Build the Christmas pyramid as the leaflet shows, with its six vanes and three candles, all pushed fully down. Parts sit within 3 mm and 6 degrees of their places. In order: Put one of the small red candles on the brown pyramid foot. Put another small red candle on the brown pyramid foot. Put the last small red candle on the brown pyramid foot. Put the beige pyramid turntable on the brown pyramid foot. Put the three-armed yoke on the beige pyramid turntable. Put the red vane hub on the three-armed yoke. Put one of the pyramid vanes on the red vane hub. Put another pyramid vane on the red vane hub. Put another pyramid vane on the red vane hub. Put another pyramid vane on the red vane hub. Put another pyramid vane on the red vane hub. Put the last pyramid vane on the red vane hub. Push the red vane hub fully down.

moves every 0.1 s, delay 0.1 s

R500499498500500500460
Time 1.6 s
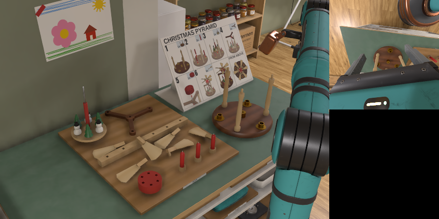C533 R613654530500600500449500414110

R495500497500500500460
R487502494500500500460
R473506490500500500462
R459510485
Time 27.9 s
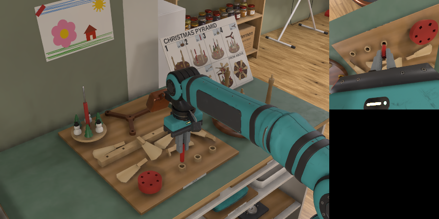C533 R513687484500600500418500443012

R523483529500503500500
R531478540500505500500
R537474549500506500500
R541472554500506500500
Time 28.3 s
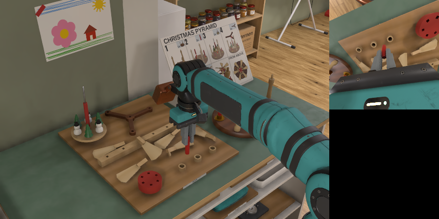C533 R520682494499600500416499445012

R543470556500506499500
R543470556500506499500
R543470556501506499500
R544470557501506499500
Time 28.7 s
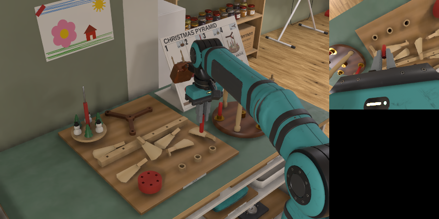C533 R533673512499600499413499451012

R544470557501506499500
R544470557500506499500
R544474557500506499500
R545480558500506499500
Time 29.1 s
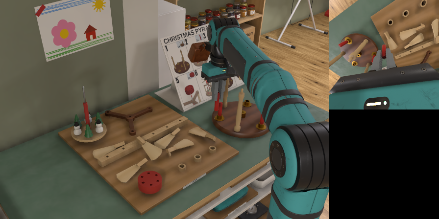C533 R547664530499600500410499457012

R545490559500507500500
R546500560501507500500
R545511559501507500500
R544519558501506499500
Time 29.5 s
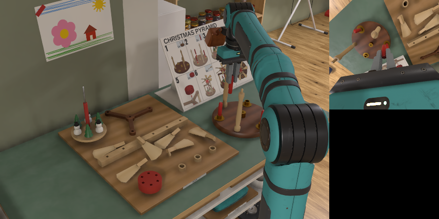C533 R561661549499600499407499464012

R542527556500506499500
R541533554500505499500
R538538549500505499500
R533541543501505500500
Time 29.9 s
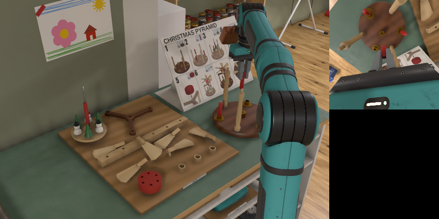C533 R574670568499600499405499470012

R524539530
R515534518
R507526507
R503520502
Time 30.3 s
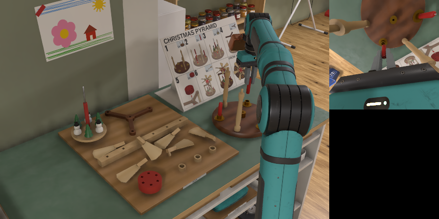C533 R581682578499600500404499474012

R501514500
R501509499
hold
hold
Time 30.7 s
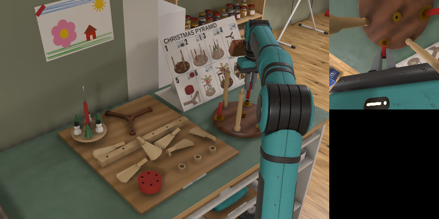C533 R582687578499600500404499474012

hold
R500499499
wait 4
R500501498
R499503498500500499500
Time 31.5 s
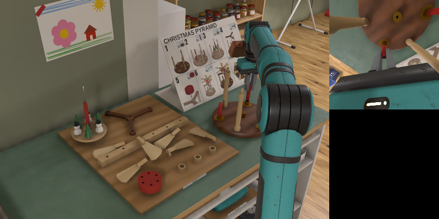C533 R582688578499600500404499474012

R499505498
R499505499
R500506499
R500506499
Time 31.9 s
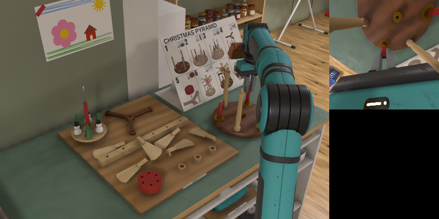C533 R581690578500600500404500474012

R500506499
R500506498
R500506498
R501506498
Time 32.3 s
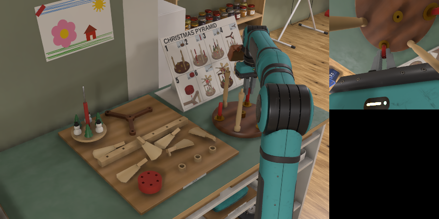C533 R581693578500600500404500474012

R501504499
hold
hold
R500500499500500500518
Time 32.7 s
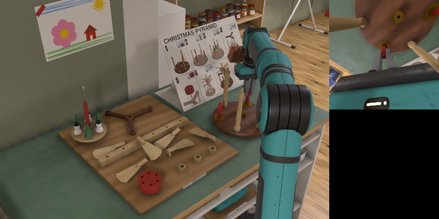C533 R581693578500600500404500474012

R500499499
R500498499
hold
hold
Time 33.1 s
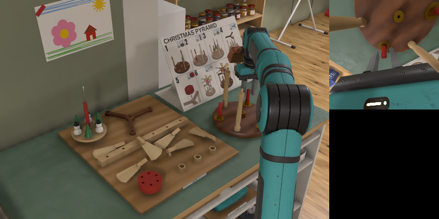C533 R581694578500600500404500474030

hold
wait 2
R501489499
R501478499
R500460499
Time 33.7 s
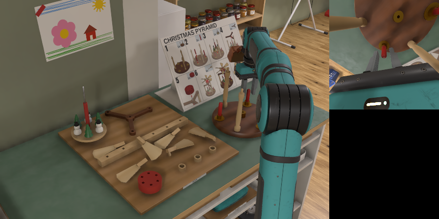C533 R581691578500600500404500474030

R500447498500500500520
R499435498
R497429497500501500500
R489428495500502500500
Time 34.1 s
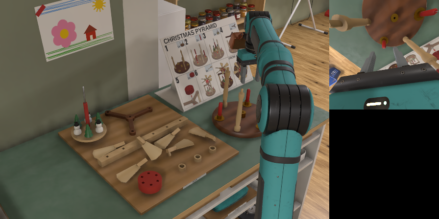C533 R581673578500600500403500474050

R478432491500503500500
R462444486500505500500
R448457481500507500500
R438472477500508500500
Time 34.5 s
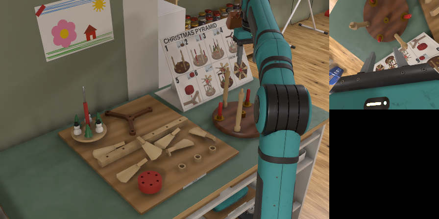C533 R571654575500600500402500479050

R432483475500509500500
R430490474500509501500
R430492474500510501500
R430493475500510501500
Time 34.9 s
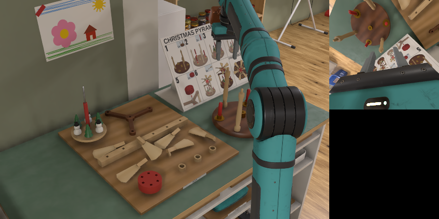C533 R549650567500600500401500489050

R429493475500510501500
R429494474500509500500
R429494474500509500500
R429494474500509500500
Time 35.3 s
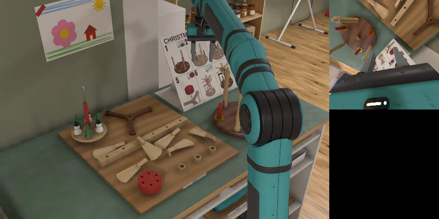C533 R527648559501600500400501499050

R429494474500510501500
R429494474500510501500
R429494474500510501500
R429494475500509501500
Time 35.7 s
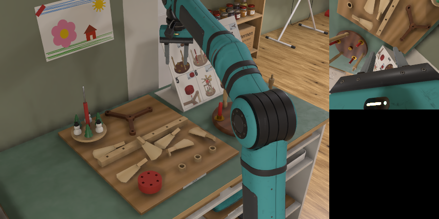C533 R504647551501600500401501510050

R429494475500509501500
R429494475500509501500
R429494474500509501500
R429494474500510500500
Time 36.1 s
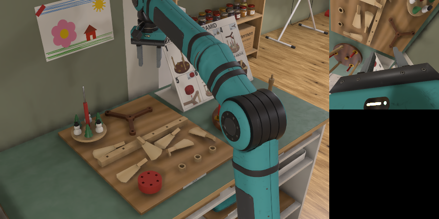C533 R481645544500600500402500520050

R430494474500510500500
R430494474500510501500
R429495475500509501500
R430499475500509501500
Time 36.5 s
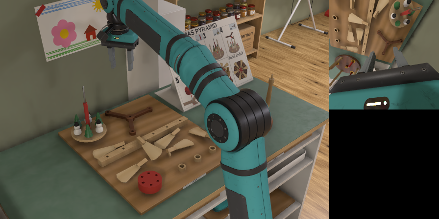C533 R458644536500600501405500531050

R431506475499509500500
R438521477499508500500
R448536480500507501500
R464549486500505501500
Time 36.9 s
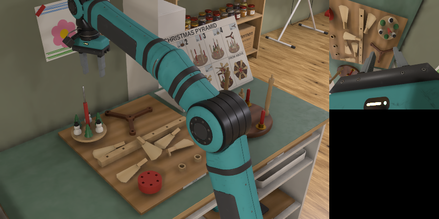C533 R438649529501600500408501540050

R479553491
R491546495
R497536497
R499521498
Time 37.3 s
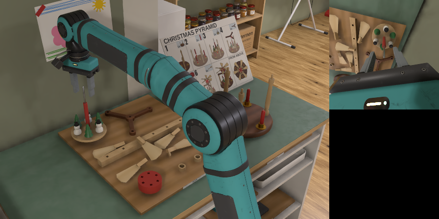C533 R432665527500600500409500542050

hold
hold
hold
hold
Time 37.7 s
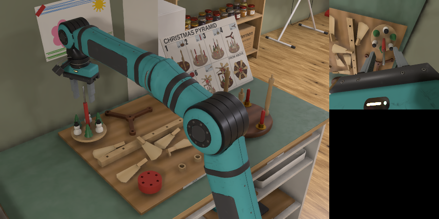C533 R432668527500600500409500542050

R501506498
R501513498
R501519498
R501520499
R501515499
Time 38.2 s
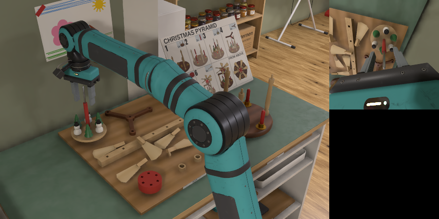C533 R432672527500600500409500542050

hold
hold
R501499498500500500460
R501499498500500500460
